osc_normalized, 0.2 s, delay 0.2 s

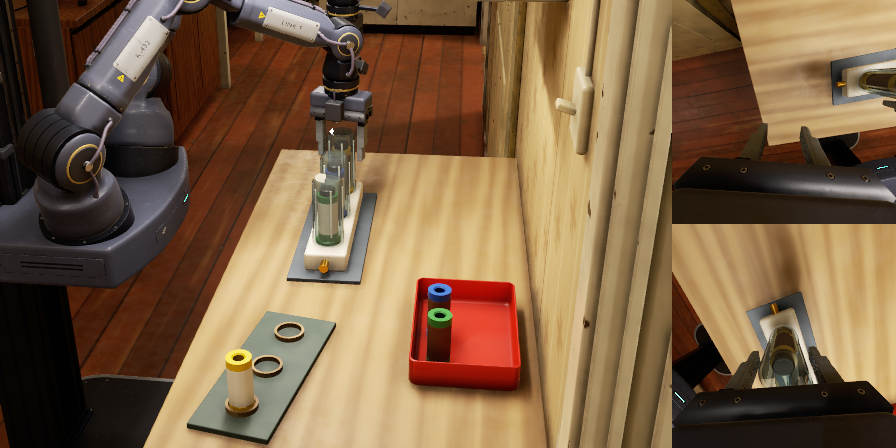R 479 128 130, 0 0 -100, 97 -24 0, 69. L 456 352 212, 0 0 -100, -26 -97 0, 46. Base. Camera 700 -1549 839, -12 88 -46, 99 13 -1

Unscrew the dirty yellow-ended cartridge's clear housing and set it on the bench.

[0.001, -0.001, -0.002, -0.002, -0.004, -0.349, 0.47, 0.000, 0.000, 0.000, 0.000, 0.000, 0.000, 0.17, 0.000, 0.000, 0.000]
